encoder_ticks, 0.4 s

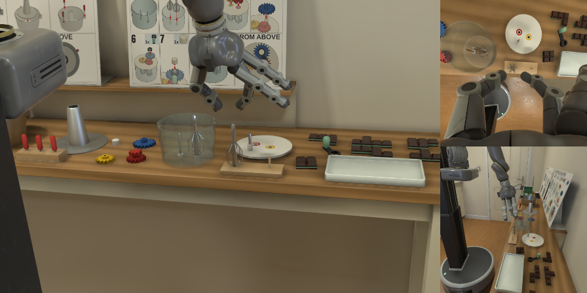R joints 49 37 12 124 -151 -1 -153, 489 -300 171, 33 -11 -94, -12 -99 7, 28, tips 0 -27 176, 30 125 157, 0 25 178, -30 124 157. Torso joints 995. Camera -629 -432 523, 92 13 -38, 12 -99 -5
2606,2474,2182,3454,330,2039,307,28,0,-27,176,30,125,157,0,25,178,-30,124,157,995

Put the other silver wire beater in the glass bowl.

2626,2493,2195,3451,321,2058,297,28,0,-27,176,30,125,157,0,25,178,-30,124,157,995
